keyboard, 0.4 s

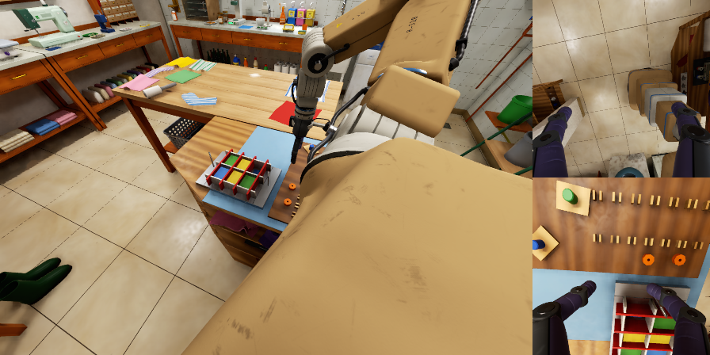R 109 431 474, -2 100 -1, -35 -2 -94, 66, tips 0 -41 146, 0 41 147. L -441 227 -210, 0 100 0, 50 0 87, 126, tips 0 75 146, 0 -74 147. Base. Head -60 50. Camera 567, 0 77 64, 100 0 0

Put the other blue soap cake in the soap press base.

R> d96 r1 w19 q2
